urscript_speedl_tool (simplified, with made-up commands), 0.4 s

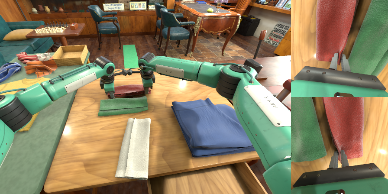R 5 515 619, -2 99 14, -16 -14 98, 11. L -193 515 584, -2 99 16, 21 16 -96, 13. Base. Head -8 42. Camera 1314, 0 67 74, 100 0 0

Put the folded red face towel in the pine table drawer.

right: speedl(in_tool([0.000, 0.004, -0.013, 0.01, -0.01, 0.00]), a=5)
right: rq_move(237)
left: speedl(in_tool([0.000, -0.003, -0.014, 0.00, 0.01, 0.02]), a=5)
left: rq_move(232)
set_base([0.000, 0.000, 0.000])
set_head([0.00, 0.00])
